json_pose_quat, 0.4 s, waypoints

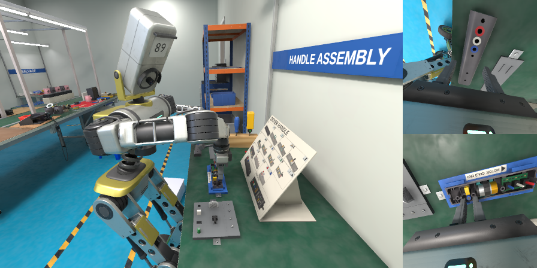R 351 64 51, -3 -1 -100, -26 97 0, 15. L 151 411 43, 5 -23 -97, 97 23 0, 62. Base. Camera 466 -655 524, -25 90 -35, 97 25 -4
{"right": {"position": [0.351, 0.064, 0.051], "rotation": [0.015, 0.129, -0.992, 0.002], "gripper": 0.015}, "left": {"position": [0.151, 0.411, 0.043], "rotation": [0.094, 0.617, 0.778, -0.075], "gripper": 0.062}, "base": [0.000, 0.000, 0.000]}

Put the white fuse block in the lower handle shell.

{"right": {"position": [0.339, 0.020, 0.101], "rotation": [0.009, 0.125, -0.992, -0.001]}, "left": {"position": [0.151, 0.410, 0.043]}}
